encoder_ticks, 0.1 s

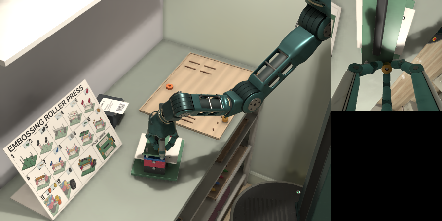R joints -34 43 69 -33 -87 -128, 572 259 134, 0 0 -100, -92 40 0, 23, tips 0 -20 151, 17 10 151, -17 10 151. Torso joints 695. Base. Camera 451 1415 1303, 7 -76 -65, -99 -10 1
1663,2533,2828,1675,1055,593,23,0,-20,151,17,10,151,-17,10,151,695,0,0,2048

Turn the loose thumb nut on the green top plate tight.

1663,2535,2833,1674,1049,590,29,0,-23,151,20,11,151,-20,12,151,695,0,0,2048
